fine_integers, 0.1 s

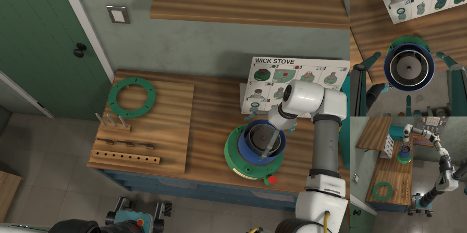R 463 -600 1086, 0 0 -100, -67 -74 0, 175, tips 0 -95 200, 82 48 199, -83 48 199. Base. Camera 109 -331 1893, 44 10 -89, 14 -99 -4
46306,-59992,108586,-29330,11256,-2,17490,0,-9534,19988,8201,4807,19932,-8283,4801,19925,0,0,0

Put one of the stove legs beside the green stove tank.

46422,-56546,110343,-29331,11253,-4,16121,0,-8609,19933,7318,4187,19937,-7298,4230,19930,2,-8,0
